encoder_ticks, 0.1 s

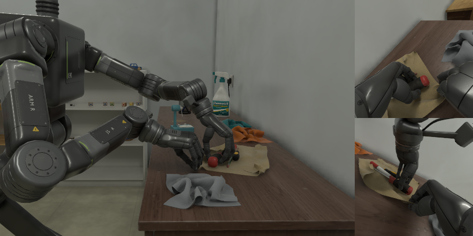R joints 22 38 -51 123 -16 -70 77, 464 -137 823, 44 13 -89, 89 -17 42, 0, tips 15 37 125, 20 52 126, 4 49 126, -13 47 122, -27 49 109. L joints 67 6 -76 76 42 -67 50, 533 -97 824, -11 -7 -99, -93 36 8, 25, tips 16 -26 124, 20 -65 125, 4 -66 125, -12 -66 121, -28 -63 110. Torso joints 275. Base. Camera 371 -942 1108, 5 98 -18, 100 -4 1
2297,2481,1466,3453,1863,1252,2924,0,15,37,125,20,52,126,4,49,126,-13,47,122,-27,49,109,2811,2117,1184,2917,2523,1284,2621,25,16,-26,124,20,-65,125,4,-66,125,-12,-66,121,-28,-63,110,275,0,0,2048

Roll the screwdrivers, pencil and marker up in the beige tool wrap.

2297,2481,1466,3453,1862,1252,2924,1,17,60,115,19,37,120,5,42,122,-13,47,122,-28,49,109,2810,2122,1187,2916,2530,1296,2606,10,16,-45,119,21,-53,122,4,-61,123,-12,-62,121,-27,-63,110,275,0,0,2048
